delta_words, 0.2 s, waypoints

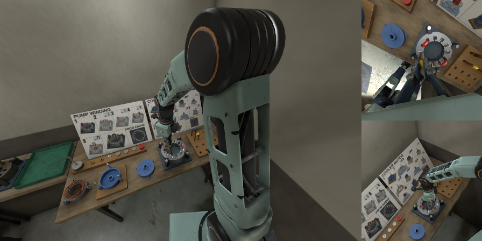R -68 549 408, -1 100 -1, 39 1 92, 10. Base. Camera 696, 0 67 74, 100 0 0

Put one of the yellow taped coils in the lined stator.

R down 3 near 2 close 4 B500500500
